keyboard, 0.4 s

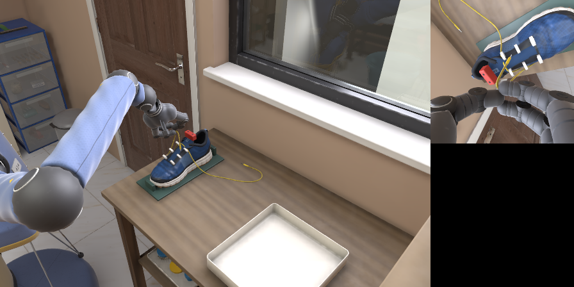R -163 744 1110, 22 80 55, -93 34 -13, 0, tips 0 -8 159, 15 4 160, -15 4 160. Base. Camera 961, -1 59 81, 100 2 0

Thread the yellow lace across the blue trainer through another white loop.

> a4 f6 s6
